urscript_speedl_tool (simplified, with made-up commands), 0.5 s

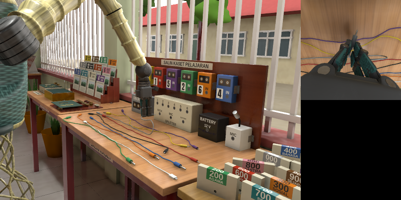R -13 341 1437, 8 100 2, 28 0 -96, 11. Base. Camera 425, 1 18 98, 100 -3 0

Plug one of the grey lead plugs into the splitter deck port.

speedl(in_tool([0.064, -0.147, 0.048, 0.05, 0.02, -0.57]), a=5)
rq_move(255)
set_base([0.000, 0.000, 0.000])
